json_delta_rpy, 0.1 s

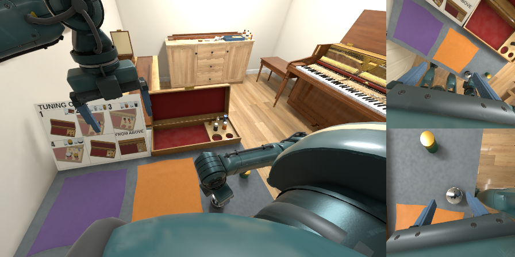R 237 -222 90, 0 -28 -96, -100 2 -1, 72. L 416 -28 371, 0 0 -100, 0 -100 0, 110. Base. Camera 101 -41 593, 63 -36 -69, -50 -87 0

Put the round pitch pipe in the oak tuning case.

{"right": {"position": {"x": -1.2, "y": 0.7, "z": -4.2}, "rotation": {"roll": 0.0, "pitch": 0.0, "yaw": -0.2}}}
